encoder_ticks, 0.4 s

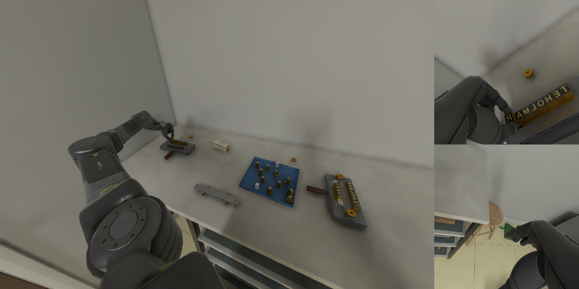R joints 5 80 46 130 -91 102 -147, 319 -387 242, 0 0 -100, 100 0 0, 96, tips 15 -12 123, 21 106 124, 4 106 125, -13 107 122, -28 104 102. L joints 100 105 -101 52 113 -43 -28, 247 860 57, 13 7 -99, -81 -56 -14, 2, tips 15 -34 124, 16 -58 125, 7 -45 63, -10 -43 56, -22 -41 51. Torso joints 247. Base. Head 56 32. Camera 81 75 504, 44 70 -57, 82 -57 -6
2106,2954,2571,3527,1018,3211,375,96,15,-12,123,21,106,124,4,106,125,-13,107,122,-28,104,102,3181,3244,900,2637,3335,1562,1727,2,15,-34,124,16,-58,125,7,-45,63,-10,-43,56,-22,-41,51,247,0,0,2048,2680,2414

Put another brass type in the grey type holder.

2106,2954,2571,3527,1018,3211,375,96,15,-12,123,21,106,124,4,106,125,-13,107,122,-28,104,102,3184,3242,890,2633,3343,1566,1720,0,17,-47,120,18,-46,121,7,-45,63,-10,-43,56,-21,-41,51,247,0,0,2048,2679,2414
